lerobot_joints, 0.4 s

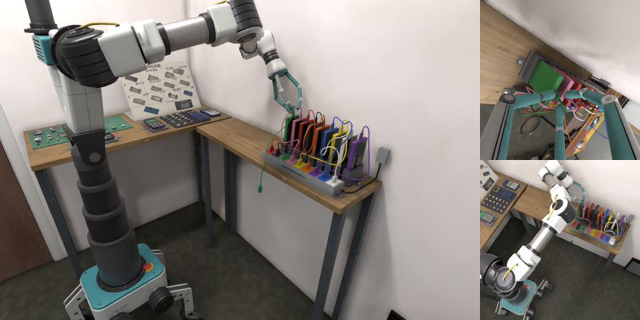R joints 106 19 -120 74 87 -100 143, 692 -283 1038, -2 -61 -79, -5 -79 61, 21, tips 0 -17 200, 15 9 200, -14 8 200. Torso joints 383. Base. Camera -151 -924 1358, 58 66 -47, 75 -66 0
{"j1.pos": 106.1, "j2.pos": 18.9, "j3.pos": -120.0, "j4.pos": 74.0, "j5.pos": 87.4, "j6.pos": -100.5, "j7.pos": 142.8, "grip.pos": 12, "thumb_x.pos": 0.0, "thumb_y.pos": -16.6, "thumb_z.pos": 199.6, "index_x.pos": 14.9, "index_y.pos": 8.7, "index_z.pos": 199.9, "middle_x.pos": -14.3, "middle_y.pos": 7.9, "middle_z.pos": 199.7, "t1.pos": 382.8, "forward.pos": 0.0, "left.pos": 0.0, "turn_left.pos": 0.0}

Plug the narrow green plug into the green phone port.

{"j1.pos": 106.6, "j2.pos": 20.9, "j3.pos": -118.8, "j4.pos": 75.7, "j5.pos": 87.8, "j6.pos": -98.9, "j7.pos": 140.9, "grip.pos": 12, "thumb_x.pos": 0.0, "thumb_y.pos": -16.4, "thumb_z.pos": 199.6, "index_x.pos": 15.4, "index_y.pos": 8.5, "index_z.pos": 199.5, "middle_x.pos": -15.1, "middle_y.pos": 8.8, "middle_z.pos": 199.9, "t1.pos": 382.8, "forward.pos": -0.1, "left.pos": 0.1, "turn_left.pos": 0.0}
